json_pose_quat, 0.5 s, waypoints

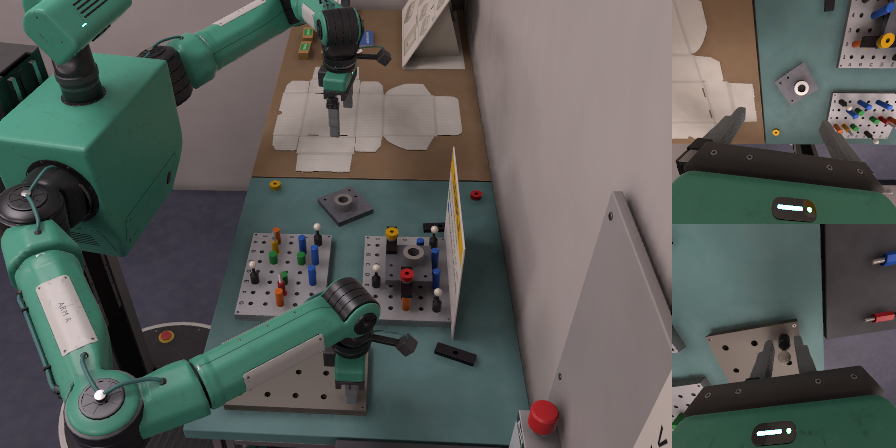R 622 -275 905, 0 0 -100, 18 -98 0, 29. L 471 282 1089, 0 0 -100, 0 -100 0, 110. Camera 790 -939 1886, -20 72 -66, 97 24 -3
{"right": {"position": [0.622, -0.275, 0.905], "rotation": [0.000, 0.996, 0.088, -0.001], "gripper": 0.029}, "left": {"position": [0.471, 0.282, 1.089], "rotation": [0.001, -1.000, -0.001, 0.001], "gripper": 0.110}}

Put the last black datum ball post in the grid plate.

{"right": {"position": [0.623, -0.273, 0.894], "rotation": [0.002, 0.997, 0.081, 0.001], "gripper": 0.000}, "left": {"position": [0.472, 0.283, 1.089], "rotation": [0.001, -1.000, 0.000, 0.001]}}
